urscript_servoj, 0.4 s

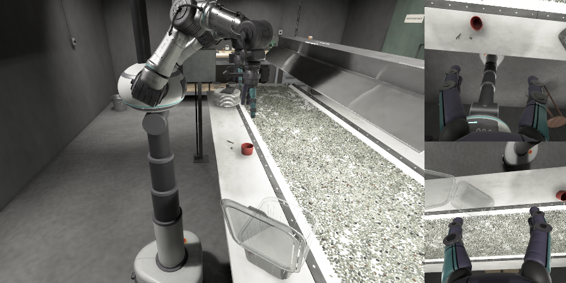R joints 150 -6 -48 90 26 -75 -140, 304 -339 1287, 0 0 -100, 0 100 0, 83, tips 0 -50 96, 8 49 97, -8 49 97. L joints 126 2 77 72 128 91 -24, 324 -28 1280, 0 0 -100, 0 -100 0, 83, tips 0 50 96, 8 -49 97, -8 -49 97. Torso joints 512. Camera 172 -917 1492, 6 88 -46, 100 -6 1
servoj([2.6261, -0.1079, -0.8401, 1.5738, 0.4614, -1.3055, -2.4452]) # right
rq_move(0) # right
set_thumb([0.000, -0.050, 0.096]) # right
set_index([0.008, 0.049, 0.097]) # right
set_middle([-0.008, 0.049, 0.097]) # right
servoj([2.2058, 0.0275, 1.3376, 1.2561, 2.2338, 1.5920, -0.4112]) # left
rq_move(0) # left
set_thumb([0.000, 0.050, 0.096]) # left
set_index([0.008, -0.049, 0.097]) # left
set_middle([-0.008, -0.049, 0.097]) # left
set_torso([0.512])

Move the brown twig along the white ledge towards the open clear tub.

servoj([2.6319, -0.1103, -0.8443, 1.5660, 0.4584, -1.3200, -2.4433]) # right
servoj([2.2136, 0.0229, 1.3381, 1.2414, 2.2420, 1.6020, -0.4185]) # left
set_torso([0.469])
